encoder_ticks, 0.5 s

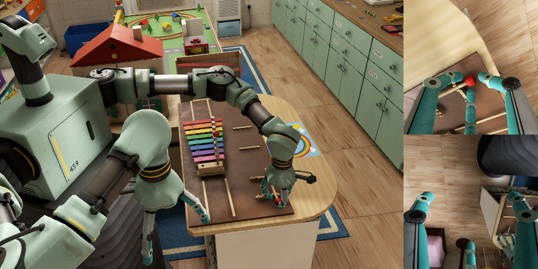R joints 103 36 -77 111 -121 133 121, 427 -149 298, 0 0 -100, 0 100 0, 142, tips 0 -82 147, 71 41 147, -71 41 147. L joints 87 30 -105 68 -112 88 -51, 603 234 37, 0 0 -100, 45 -89 0, 33, tips 0 25 147, 21 -12 147, -21 -12 147. Torso joints 339. Base. Camera 701 -541 863, -33 74 -59, 93 35 -7
3223,2453,1172,3314,674,3556,3420,142,0,-82,147,71,41,147,-71,41,147,3036,2392,858,2824,772,3048,1465,33,0,25,147,21,-12,147,-21,-12,147,339,0,0,2048

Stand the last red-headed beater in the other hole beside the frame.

3223,2453,1172,3315,674,3556,3421,142,0,-82,147,71,41,147,-71,41,147,3029,2391,859,2822,770,3041,1468,27,0,19,147,17,-10,147,-16,-10,147,339,0,0,2048
